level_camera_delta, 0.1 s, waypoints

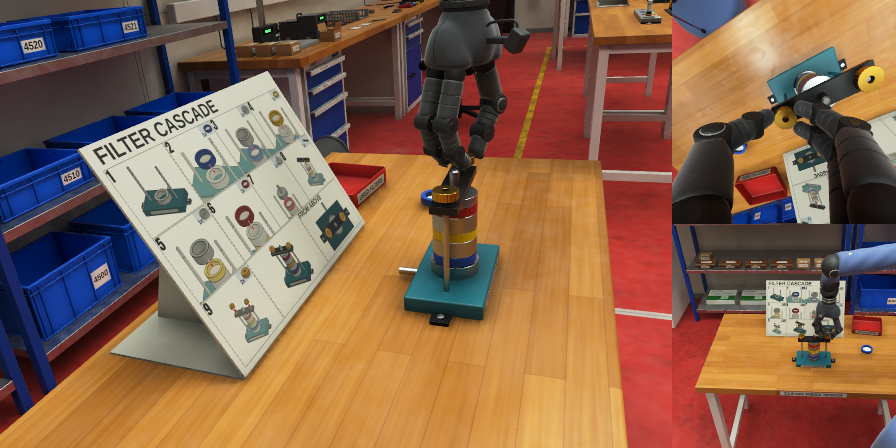R 153 239 743, 1 100 0, -78 1 -62, 25, tips 0 -24 177, 15 22 179, -15 24 179. Base. Camera 1254, -4 41 91, 100 9 0

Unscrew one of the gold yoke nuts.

R501500500500501500496t500503500i500496500m500501499 B500500500
